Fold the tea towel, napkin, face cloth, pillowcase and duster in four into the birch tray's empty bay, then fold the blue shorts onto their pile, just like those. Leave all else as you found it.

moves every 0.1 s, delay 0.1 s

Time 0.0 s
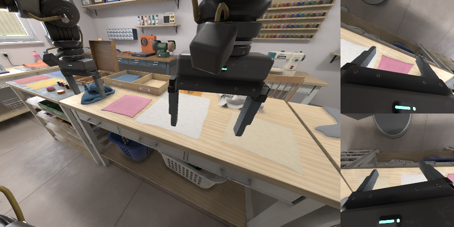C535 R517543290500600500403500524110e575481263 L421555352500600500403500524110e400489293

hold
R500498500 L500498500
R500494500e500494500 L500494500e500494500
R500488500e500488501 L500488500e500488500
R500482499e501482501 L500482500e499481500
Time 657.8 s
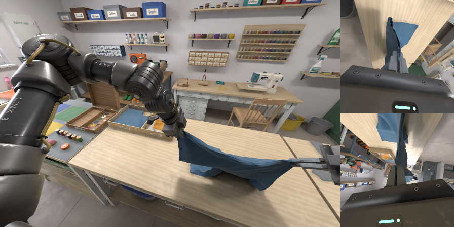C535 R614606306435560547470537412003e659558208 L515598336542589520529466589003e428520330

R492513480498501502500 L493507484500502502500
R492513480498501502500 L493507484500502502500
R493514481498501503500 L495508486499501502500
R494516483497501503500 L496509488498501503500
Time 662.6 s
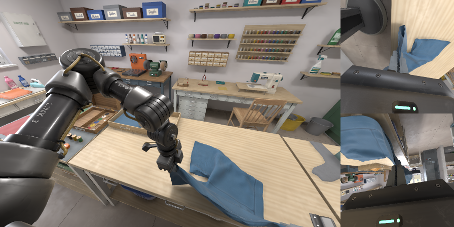C535 R598645271427556539458509410003e656567192 L506621311520598500542491590003e441527334

hold
R502497504499501500500 L503498508500501501500
R504495508498502501500 L507496515501502501500
R506494512498502501500 L510495520501503501500
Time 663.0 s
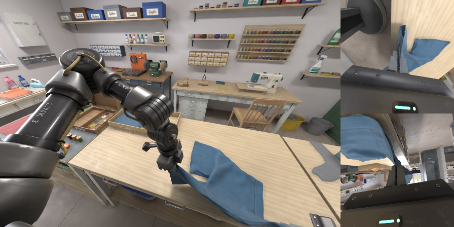C535 R599645272427556539458508410003e656567192 L507620312520598500542491590003e441527334

R506495512498502501500 L511496521501503500500
R506495512498502500500 L510496521501503500500
R506494511498502500500 L510495520502503501500
R506494511499503501500 L510494519502503501500
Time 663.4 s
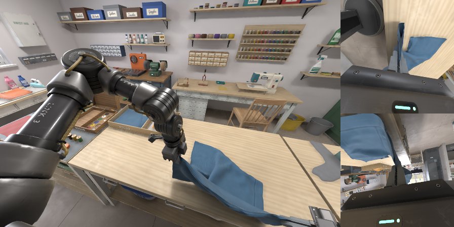C535 R601643277428557540455505411003e657567195 L511619321519598501546490588003e443527334

R506494511499503501500 L510495519502503501500
R506495511498503501500 L510495520502503500500
R506494512498502500500 L510495521502503500500e507496498
R505494512498502500500 L509495521e508495497
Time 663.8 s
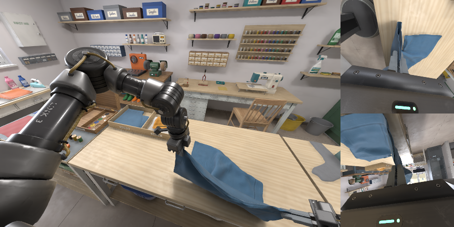C535 R604640281429557541451503413003e657566198 L515616329518598503550488586003e445526333

R505494512499502500500 L509495520501503501500
R506495511498503501500 L510495520502503501500
R506495511498503501500 L510496520502503500500
R506500511498502501500 L510502519503503498500
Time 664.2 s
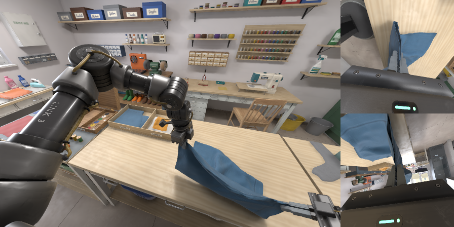C535 R606638286430558542449501414003e658565199 L519615336517598503553488584003e449525332

R506505511498502500500 L510509518504503496500
R506508511497502500500 L509514518505503495500
R506508511497502500500 L509515518505503495500
R506509511497501500500 L510514517504503495500
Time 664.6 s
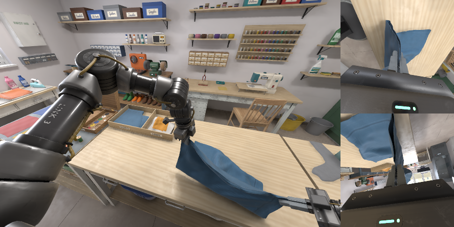C535 R609640291431559542446498416003e658565206 L524618345523597508556480581003e450530334

R507509510497502500500 L510514516504503496500
R507509511497502500500e499503514 L510514517505503495500
R506508511497502500500e500504513 L510514517505503495500
R506509510497502500500 L510514517505503495500
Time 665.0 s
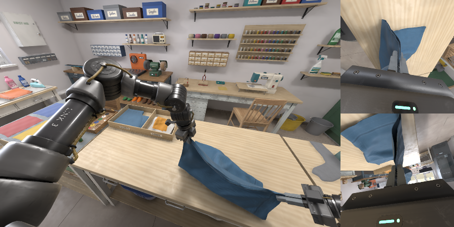C535 R611644295432560541445494417003e659566212 L528624352529595513558472577003e451536336

R506508511497502500500 L509514517504504495500
R506508511497502500500 L509514517504504495500
R507508511497502500500 L510514518505503495500
R506509510497501500500 L510514517505503495500
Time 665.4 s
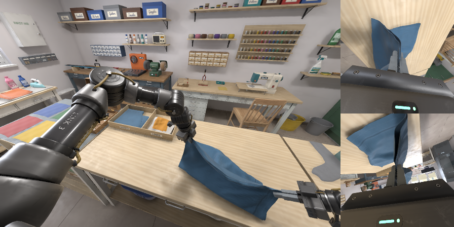C535 R614647299432562540443491418003e659567216 L531629357535592515559465573003e451541337

R507509510497501500500 L510514517505503495500e501513502
R506508511497502500500 L509514517504503495500
R507508511497502499500 L510514517504503495500
R505508510497502499500 L509514515504503495500
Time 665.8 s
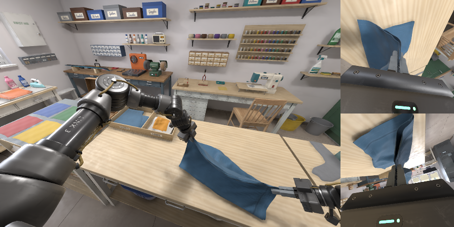C535 R616650303433563539442487420003e658567222 L536635364542589519560457568003e452547338

R505509508 L508515513503502496500
R504510508498502500500 L507515512503501496500
R505509508498502500500 L507515512502501497500
R505509508497502500500 L508515512502502497500
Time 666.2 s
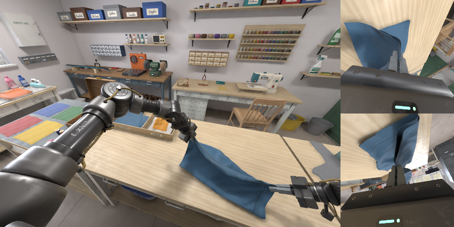C535 R619654307434565538440485422003e658569227 L539641370547585522559451564003e453554339

R505509507 L508515513502502496500
R505510508498501499500 L507516513503501496500
R505509508498501499500 L506515513503501496500
R504509508497502499500 L507515512503501497500
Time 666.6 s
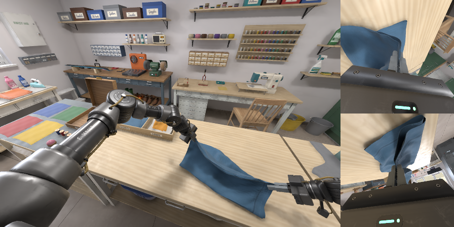C535 R621658310435566538438483423003e657571231 L542647375552583523558447562003e454561339

R504509507 L507515512502501497500
R505509508498502499500 L508515512502501497500
R505509508498501499500 L507515513502502496500
R505509508497501500500 L507516513503502496500
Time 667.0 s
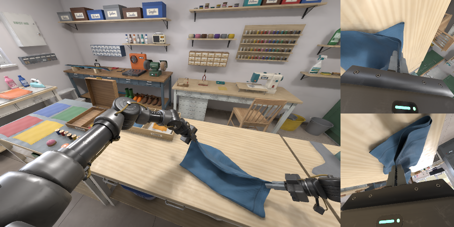C535 R623661313436568537437481425003e656572236 L545653380555580524557443559003e457568338

R504509507497502500500 L506515513503501497500
R504509508 L507515512502501497500
R505509508498502499500 L507515512502501497500
R505509507497501499500 L507515512
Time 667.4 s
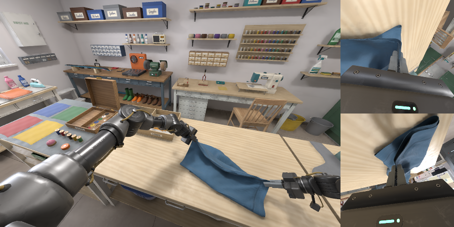C535 R624665316437569536435479427003e654574240 L548660385559577525555439556003e461576336

R504509507497501500500 L507516512502500498500
R504509508497502500500 L507516513501500497500
R504508508497502500500 L507516513501500497500
R505508508497502499500 L507515513502501497500
